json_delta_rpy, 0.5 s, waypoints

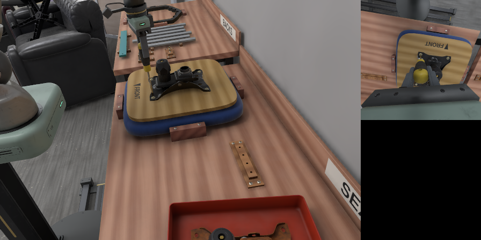R 450 160 261, 0 0 -100, -23 97 0, 31. Base. Camera 492 -770 624, 4 81 -58, 99 -13 -11

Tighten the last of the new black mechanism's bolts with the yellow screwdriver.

{"arm": {"position": {"x": -0.5, "y": 0.3, "z": -0.1}, "rotation": {"roll": -0.3, "pitch": 0.3, "yaw": 67.9}, "grip": 0.20}, "base": {"forward": 0.0, "left": -0.2, "turn_left": 0.0}}
